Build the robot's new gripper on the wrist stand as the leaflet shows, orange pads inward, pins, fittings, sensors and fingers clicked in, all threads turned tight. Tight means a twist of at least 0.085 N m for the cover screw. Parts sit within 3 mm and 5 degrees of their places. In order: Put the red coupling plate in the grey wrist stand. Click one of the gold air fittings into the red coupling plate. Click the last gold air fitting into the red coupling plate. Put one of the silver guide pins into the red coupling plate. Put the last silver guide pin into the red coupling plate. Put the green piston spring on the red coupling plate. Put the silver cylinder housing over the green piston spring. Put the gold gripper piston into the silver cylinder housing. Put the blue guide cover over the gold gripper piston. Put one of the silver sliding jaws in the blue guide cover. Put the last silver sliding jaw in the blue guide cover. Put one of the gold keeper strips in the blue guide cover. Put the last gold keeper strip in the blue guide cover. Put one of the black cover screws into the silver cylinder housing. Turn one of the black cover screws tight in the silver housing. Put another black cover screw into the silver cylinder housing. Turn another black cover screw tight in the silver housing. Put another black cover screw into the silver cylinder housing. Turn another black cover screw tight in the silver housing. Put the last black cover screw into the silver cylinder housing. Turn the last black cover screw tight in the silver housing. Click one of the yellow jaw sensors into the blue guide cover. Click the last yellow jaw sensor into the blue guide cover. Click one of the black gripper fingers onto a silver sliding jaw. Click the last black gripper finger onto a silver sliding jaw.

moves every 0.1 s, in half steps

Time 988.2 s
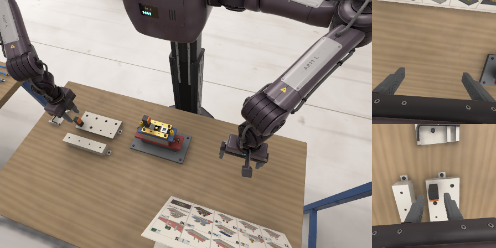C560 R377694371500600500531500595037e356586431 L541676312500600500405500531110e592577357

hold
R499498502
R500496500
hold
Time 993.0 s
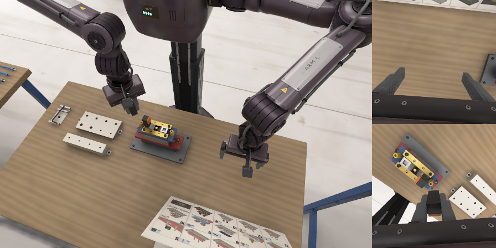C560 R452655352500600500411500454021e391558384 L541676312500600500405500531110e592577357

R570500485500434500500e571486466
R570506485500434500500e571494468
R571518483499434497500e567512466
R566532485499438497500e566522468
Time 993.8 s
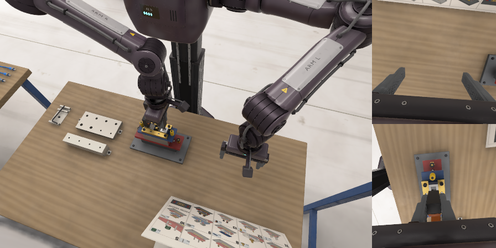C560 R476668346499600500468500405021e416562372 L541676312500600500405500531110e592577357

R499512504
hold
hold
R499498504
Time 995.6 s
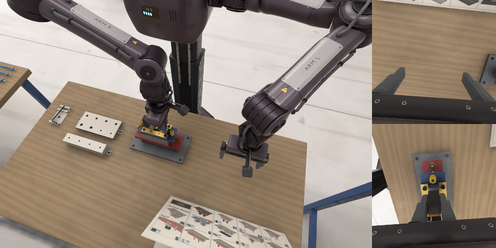C560 R477673346500600500468500405021e417565371 L541676312500600500405500531110e592577357

hold
hold
R501502503
R502506501
R502510501
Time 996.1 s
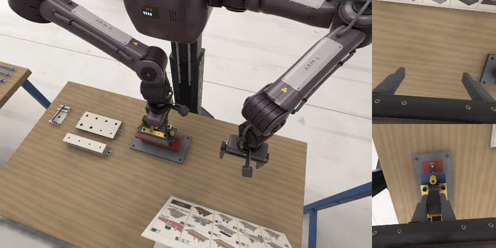C560 R477674346500600500468500405021e418566371 L541676312500600500405500531110e592577357

R501512503
R500514504
R500518504501498498500
hold
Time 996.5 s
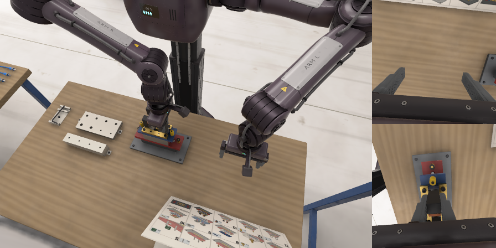C560 R477675346500600500468500405021e418567370 L541675312500600500405500531110e592577357

hold
R500504504500500500500
R500494504
R500492504
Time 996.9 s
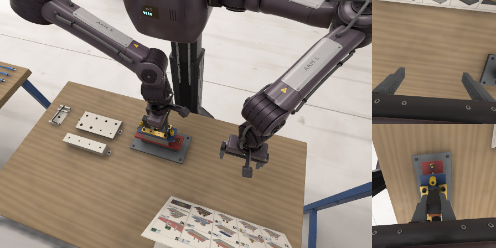C560 R477675346500600500468500405021e418567371 L541676312500600500405500531110e592577357

hold
hold
hold
R499494504500500500513
hold
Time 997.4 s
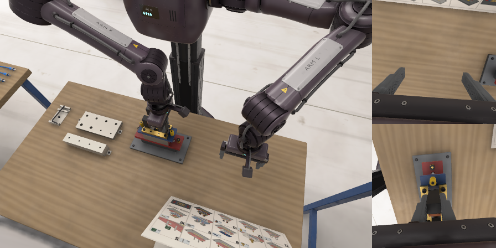C560 R477675346500600500468500405021e418567371 L541676312500600500405500531110e592577357

hold
hold
hold
hold
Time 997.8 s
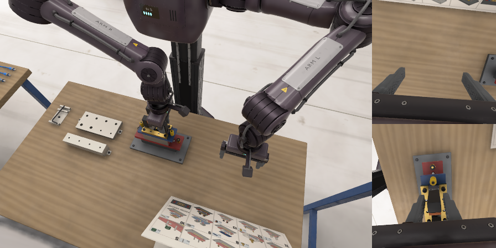C560 R477675346500600500468500405034e418566371 L541675312500600500405500531110e592577357

hold
hold
hold
hold
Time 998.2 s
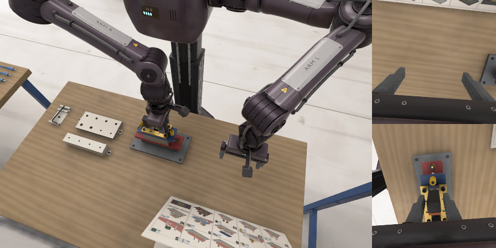C560 R477675346500600500468500405034e418566371 L541676312500600500405500531110e592577357

R499478504
R499456504
R497446503
R490444509500500500524
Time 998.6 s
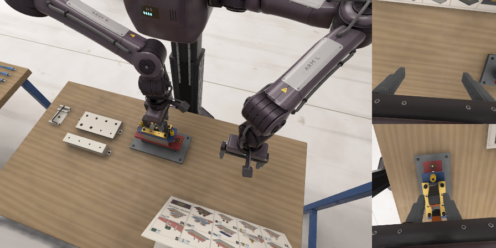C560 R477667346500600500468500405034e416562372 L541676312500600500405500531110e592577357

R468444522
R440450537500500500540
R421464548500500500540
R412476556502500501529
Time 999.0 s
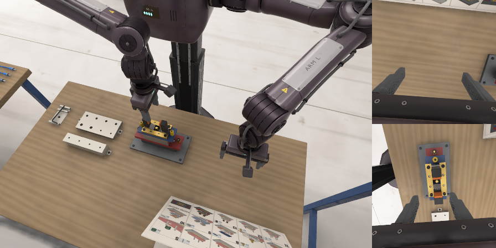C560 R465657352500600500468500405066e403555379 L541676312500600500405500531110e592577357

R412486556e425484548
R418496551e431488550
R440508539500500500500
R465516525
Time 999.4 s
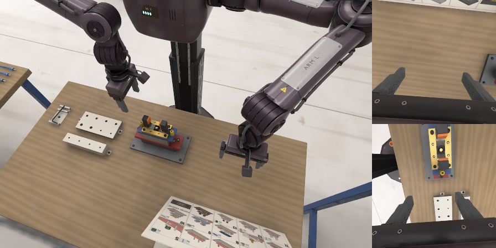C560 R448656363501600500468500405080e387553390 L541675312500600500405500531110e592577357

R484512513
hold
R499500502
hold
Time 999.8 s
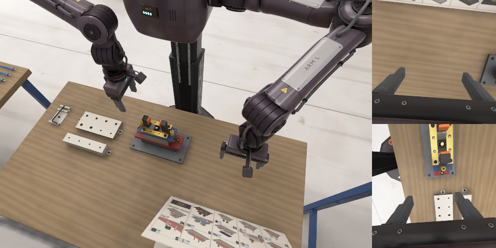C560 R446657364500600500468500405080e386554391 L541676312500600500405500531110e592577357

hold
hold
hold
hold
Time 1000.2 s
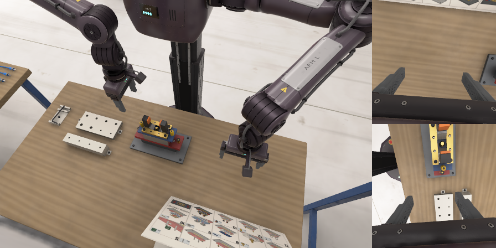C560 R446657364500600500468500405080e386554391 L541676312500600500405500531110e592577357

hold
hold
hold
hold
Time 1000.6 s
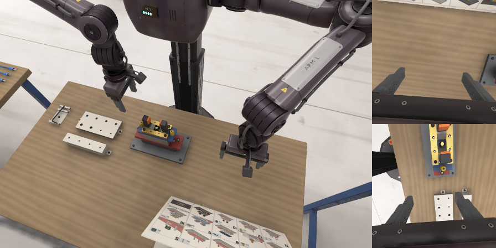C560 R446657364500600500468500405080e386554391 L541676312500600500405500531110e592577357

hold
hold
hold
hold
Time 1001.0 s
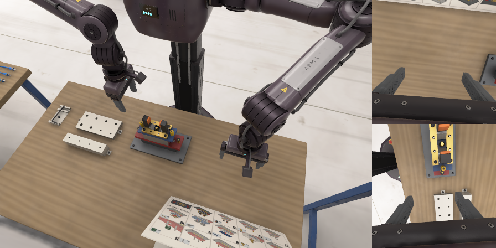C560 R446657364500600500468500405080e386554391 L541676312500600500405500531110e592577357

done
